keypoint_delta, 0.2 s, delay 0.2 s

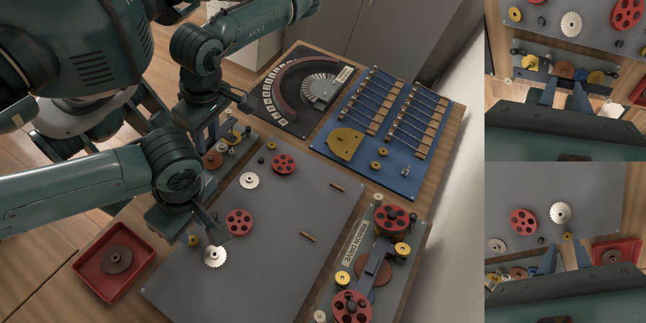R -79 495 209, -1 100 1, -57 0 -82, 32. L -61 471 388, 0 100 1, -57 0 -82, 31. Base. Camera 550, 2 81 58, 100 -2 0

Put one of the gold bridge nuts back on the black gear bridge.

R500512495499501499499501499 L500500500518500525482500475 B500500500
